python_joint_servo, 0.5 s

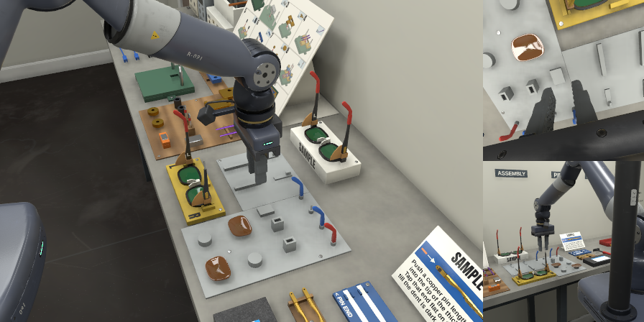R joints -21 51 70 0 57 7, 566 191 98, 2 0 -100, -24 97 0, 24. Torso joints 521. Base. Camera 482 -470 657, 6 78 -62, 99 -11 -3
arm.servo_j([-0.360, 0.894, 1.228, -0.002, 1.002, 0.117])
arm.gripper.move(0.024)
torso.move(0.521)
base.move(0.000, 0.000, 0.000)

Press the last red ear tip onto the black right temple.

arm.servo_j([-0.154, 1.001, 1.100, 0.007, 1.002, -0.094])
